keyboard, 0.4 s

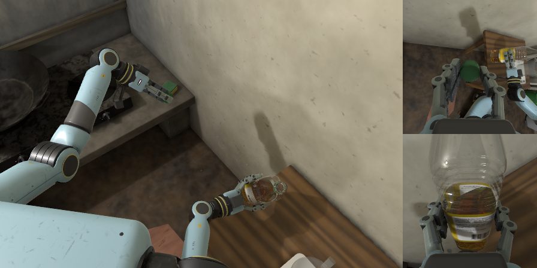R 192 1005 518, 88 18 45, 34 44 -83, 76. L -119 820 758, 71 70 3, 47 -44 -76, 35. Camera 1146, -1 80 60, 100 1 0

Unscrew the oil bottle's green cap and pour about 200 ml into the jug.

R> d13 r11 s74 i7 e7 j13 x10 L> x9
